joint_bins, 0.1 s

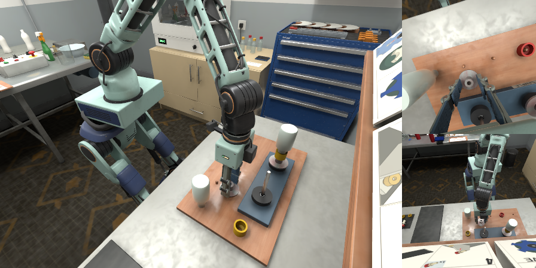R joints -2 43 -25 99 25 44 -27, 520 -148 38, 0 0 -100, 16 99 0, 44. Torso joints 330. Camera 602 -504 517, -34 70 -63, 91 42 -2

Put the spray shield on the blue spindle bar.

128 128 128 128 128 128 128 29 128
